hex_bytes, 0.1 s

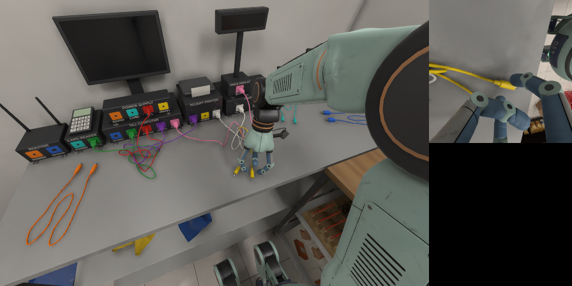R 130 467 324, -4 97 -23, -19 -24 -95, 36, tips 0 28 102, 21 12 147, -22 12 146. Base. Head -21 47. Camera 490, 0 73 68, 100 0 0

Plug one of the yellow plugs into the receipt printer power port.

8017F9816800800800BFC800800800800800800800800800800800800800800
